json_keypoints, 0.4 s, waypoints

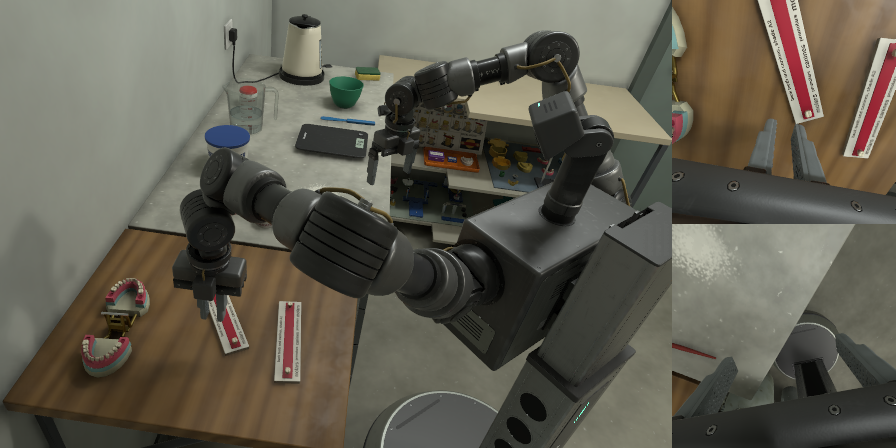R 453 60 121, 0 0 -100, 0 -100 0, 110. L 276 615 90, 1 1 -100, -65 -76 -1, 18. Base. Camera -297 838 774, 61 -51 -61, -58 -81 10
{"right": {"points": [453.0, 59.7, 240.6, 452.9, 124.7, 120.6, 452.9, -5.3, 120.6]}, "left": {"points": [275.5, 614.5, 210.1, 264.1, 600.6, 89.9, 288.8, 629.8, 90.3]}, "base": [0.0, 0.0, 0.000]}

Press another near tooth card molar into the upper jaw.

{"right": {"points": [452.8, 60.3, 240.8, 452.8, 125.3, 120.8, 452.8, -4.7, 120.8]}, "left": {"points": [152.5, 532.0, 182.9, 142.3, 516.2, 62.8, 163.2, 548.3, 62.9]}, "base": [0.0, -0.1, 0.000]}
